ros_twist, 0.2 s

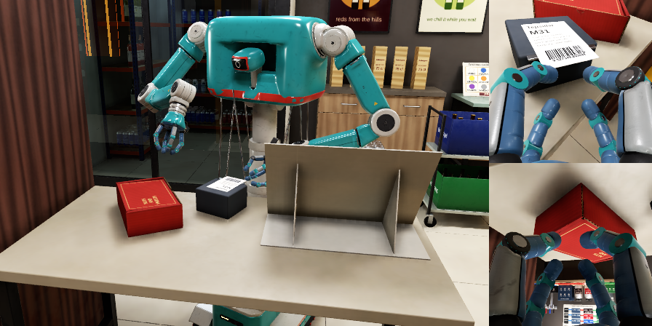R 427 -137 152, 56 8 -82, 46 79 39, 29, tips 0 -21 123, 21 0 123, 0 21 123, -21 0 123. L 314 125 77, 86 -45 -24, -12 -63 76, 37, tips 0 25 123, 25 0 123, 0 -25 123, -26 0 123. Base. Camera 1401 771 535, -81 -50 -31, -53 85 1

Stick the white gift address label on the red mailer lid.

right_twist: {linear: {x: 0.000, y: 0.000, z: 0.000}, angular: {x: 0.00, y: 0.00, z: 0.00}}
right_gripper: {position: 0.029}
right_thumb: {thumb_x: 0.000, thumb_y: 0.000, thumb_z: 0.000}
right_index: {index_x: 0.000, index_y: 0.000, index_z: 0.000}
right_middle: {middle_x: 0.000, middle_y: 0.000, middle_z: 0.000}
right_ring: {ring_x: 0.000, ring_y: 0.000, ring_z: 0.000}
left_twist: {linear: {x: 0.005, y: -0.006, z: -0.005}, angular: {x: 0.00, y: 0.00, z: 0.00}}
left_gripper: {position: 0.037}
left_thumb: {thumb_x: 0.000, thumb_y: 0.000, thumb_z: 0.000}
left_index: {index_x: 0.000, index_y: 0.000, index_z: 0.000}
left_middle: {middle_x: 0.000, middle_y: 0.000, middle_z: 0.000}
left_ring: {ring_x: 0.000, ring_y: 0.000, ring_z: 0.000}
cmd_vel: {linear: {x: 0.000, y: 0.000}, angular: {z: 0.00}}
